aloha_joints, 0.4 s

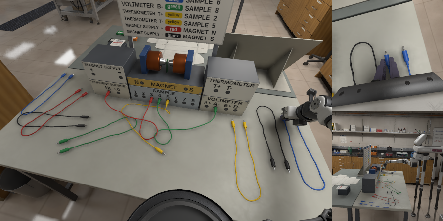R joints 78 86 -97 71 92 -53 -9, 811 -416 17, 49 0 -87, 2 -100 1, 11. Torso joints 607. Base. Head 12 49. Camera 246 16 596, 65 14 -75, 21 -98 0
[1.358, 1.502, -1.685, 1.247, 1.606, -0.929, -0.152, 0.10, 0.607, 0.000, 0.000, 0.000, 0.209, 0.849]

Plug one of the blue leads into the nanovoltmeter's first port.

[1.464, 1.576, -1.668, 1.451, 1.597, -0.960, -0.039, 0.00, 0.607, 0.000, 0.000, 0.000, 0.211, 0.847]
